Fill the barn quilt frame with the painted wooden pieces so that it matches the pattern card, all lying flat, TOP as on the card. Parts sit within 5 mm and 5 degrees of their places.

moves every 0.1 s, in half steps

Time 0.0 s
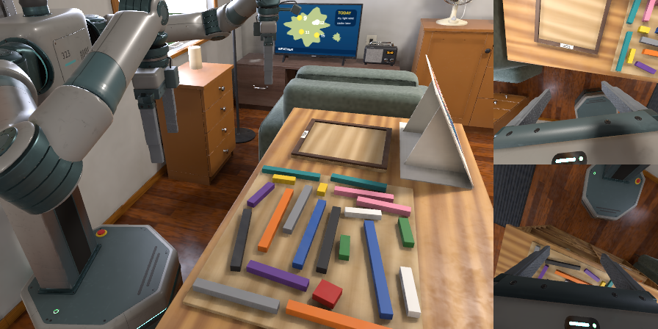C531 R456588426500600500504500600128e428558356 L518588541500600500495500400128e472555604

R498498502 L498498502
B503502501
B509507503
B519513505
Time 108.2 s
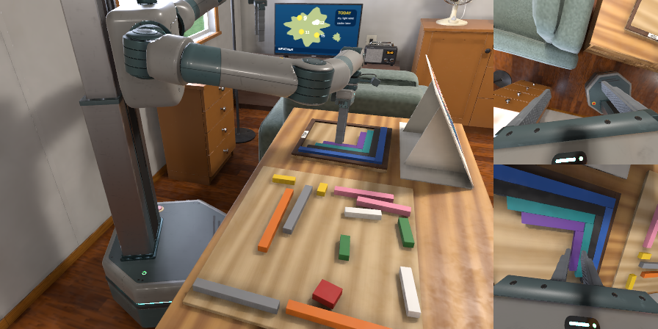C531 R577637521491597477466475409026e539566464 L515577645500600500507500400128e466538707

R509448437518466501504
R511458411518460501500
R513468399516456501500
R513480397516456501500
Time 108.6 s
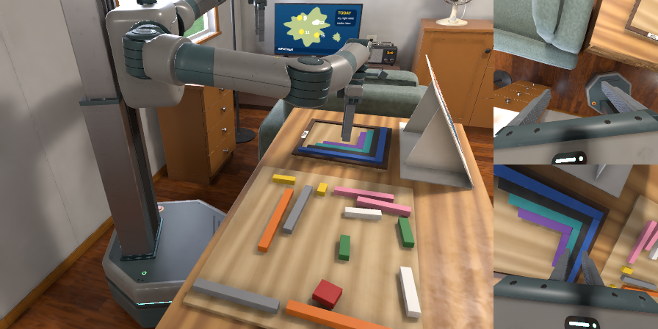C531 R579630511494599484484484403030e534562448 L515577645500600500507500400128e466538707

R513488395516456501500
R513494395516456499500
R515496393516454497500
R513498393514454495500e448494421
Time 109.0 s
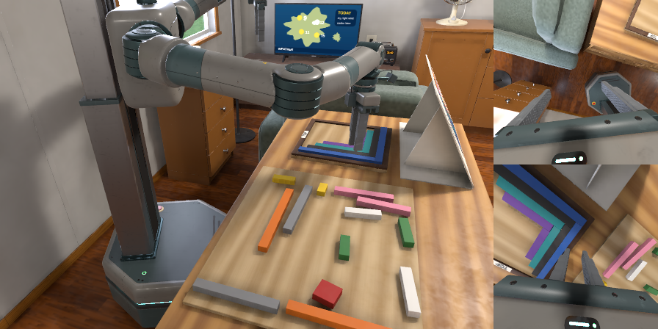C531 R582628493497600493511493401030e525562432 L515577645500600500507500400128e466538708

R513498393512454495500
R513498393508456498500
R513498393506456500500
R512500391502456500500
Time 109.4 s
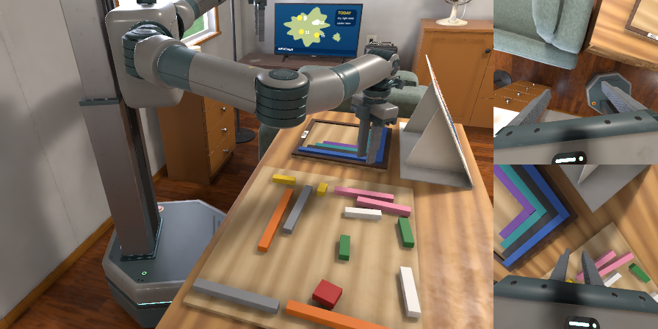C531 R585628472500600500541500409030e517561420 L515577645500600500507500400128e466538708

R512498391500454500500
R510498391500454500500
R511498393500454500500
R510498391500456498500
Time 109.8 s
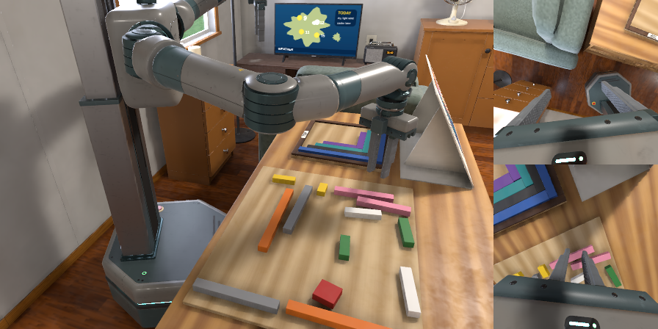C531 R587628453499600501564501423030e511560414 L515577645500600500507500400128e466538707

R512498391498456498500
R512498391498456498500
R511500393498454500500
R511502395500454500500
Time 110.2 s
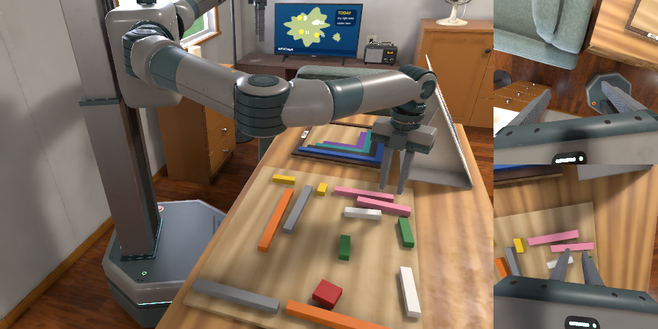C531 R590629434500600500582500443030e508560410 L515577645500600500507500400128e466538707

R509506401500454500500
R508506413500456500500
R506506426498458498500
R505504446498464498500
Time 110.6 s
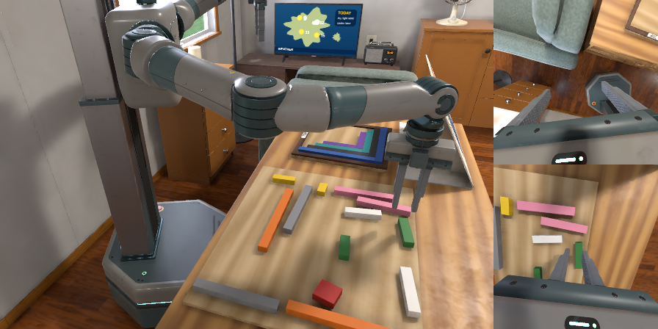C531 R592630418500600501595501467030e507560409 L515577645500600500507500400128e466538707

R502502464498474498500
R501500482
R500500492498494500500
hold
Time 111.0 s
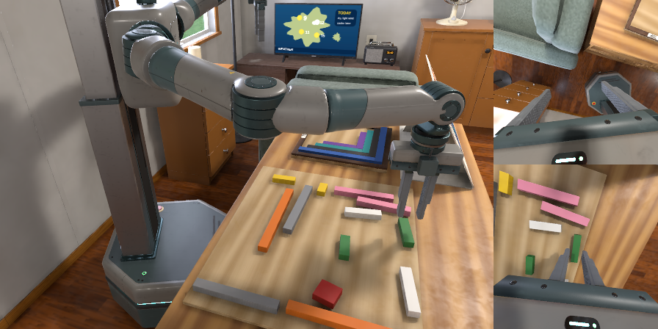C531 R592630414500600500598500479030e507560409 L515577645500600500507500400128e466538707

R498498500
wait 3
R498496502
hold
hold
R498498502
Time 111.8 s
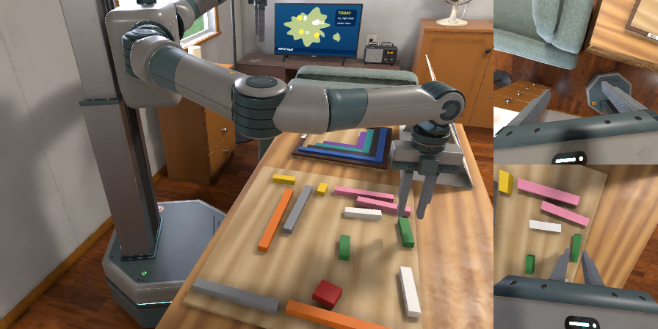C531 R592630414500600500598500479030e507560410 L515577645500600500507500400128e466538707

hold
hold
R498524500
R500546500502498500500
R500558500
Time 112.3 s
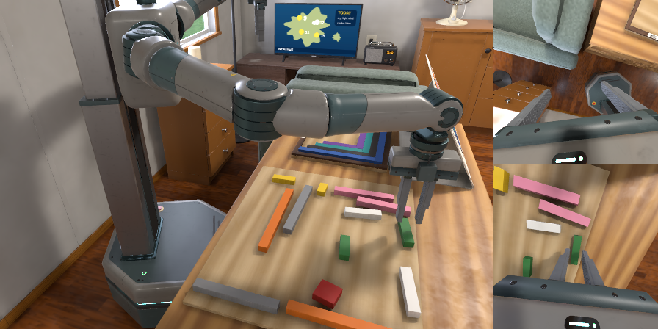C531 R592635414500600500598500479030e507562410 L515577645500600500507500400128e466538707

R500548502
R498536502
R496524500
R498514500
